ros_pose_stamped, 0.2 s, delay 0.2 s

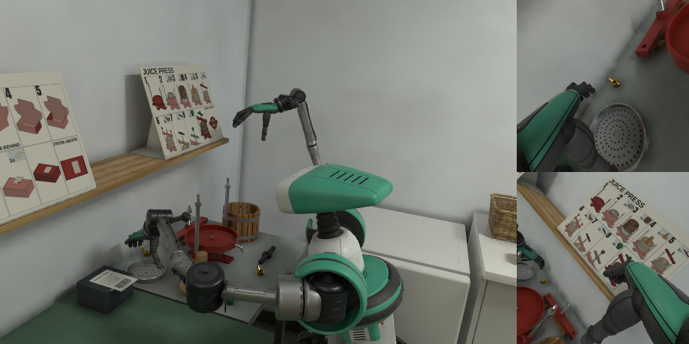R 458 -405 449, 36 12 -92, 88 29 38, 96, tips 15 -12 123, 21 106 124, 4 106 125, -13 107 122, -28 104 102. L 690 -47 58, 3 -3 -100, -77 64 -4, 96, tips 15 36 106, 21 -129 107, 4 -130 108, -13 -130 105, -30 -122 87. Base. Camera 93 1195 775, 19 -94 -28, -97 -22 7
right_pose: {position: {x: 0.4583, y: -0.4051, z: 0.4489}, orientation: {x: 0.575, y: 0.795, z: 0.157, w: 0.113}}
right_gripper: {position: 0.0960}
right_thumb: {thumb_x: 0.0149, thumb_y: -0.0120, thumb_z: 0.1231}
right_index: {index_x: 0.0211, index_y: 0.1057, index_z: 0.1242}
right_middle: {middle_x: 0.0040, middle_y: 0.1064, middle_z: 0.1253}
right_ring: {ring_x: -0.0125, ring_y: 0.1067, ring_z: 0.1216}
right_little: {little_x: -0.0281, little_y: 0.1044, little_z: 0.1022}
left_pose: {position: {x: 0.6903, y: -0.0472, z: 0.0576}, orientation: {x: -0.424, y: 0.906, z: -0.020, w: 0.006}}
left_gripper: {position: 0.0960}
left_thumb: {thumb_x: 0.0150, thumb_y: 0.0359, thumb_z: 0.1064}
left_index: {index_x: 0.0211, index_y: -0.1294, index_z: 0.1073}
left_middle: {middle_x: 0.0038, middle_y: -0.1303, middle_z: 0.1082}
left_ring: {ring_x: -0.0127, ring_y: -0.1300, ring_z: 0.1050}
left_little: {little_x: -0.0299, little_y: -0.1224, little_z: 0.0866}
base: {forward: 0.0000, left: 0.0000, turn_left: 0.000}

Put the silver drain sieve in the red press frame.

right_pose: {position: {x: 0.4581, y: -0.4053, z: 0.4488}, orientation: {x: 0.575, y: 0.795, z: 0.157, w: 0.113}}
right_index: {index_x: 0.0211, index_y: 0.1056, index_z: 0.1243}
right_ring: {ring_x: -0.0126, ring_y: 0.1067, ring_z: 0.1216}
left_pose: {position: {x: 0.6898, y: -0.0466, z: 0.0316}, orientation: {x: -0.424, y: 0.905, z: -0.021, w: 0.007}}
left_thumb: {thumb_x: 0.0150, thumb_y: 0.0358, thumb_z: 0.1064}
left_middle: {middle_x: 0.0038, middle_y: -0.1300, middle_z: 0.1079}
left_ring: {ring_x: -0.0126, ring_y: -0.1305, ring_z: 0.1043}
left_little: {little_x: -0.0304, little_y: -0.1238, little_z: 0.0846}
base: {forward: 0.0001, left: -0.0001, turn_left: 0.000}
